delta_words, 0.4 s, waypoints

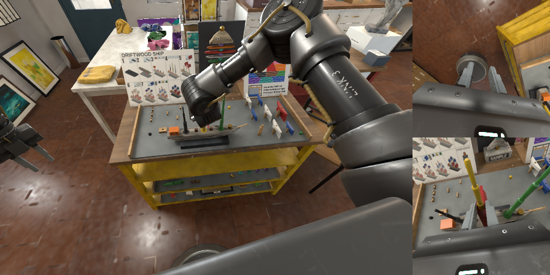R -12 450 530, -6 62 78, 99 -6 12, 20. L -530 453 275, 11 99 -8, 55 0 84, 35. Base. Camera 1454, 0 76 64, 100 0 0

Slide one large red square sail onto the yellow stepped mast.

R left 1 down 25 tipaway 0 close 20 L right 0 B500500500
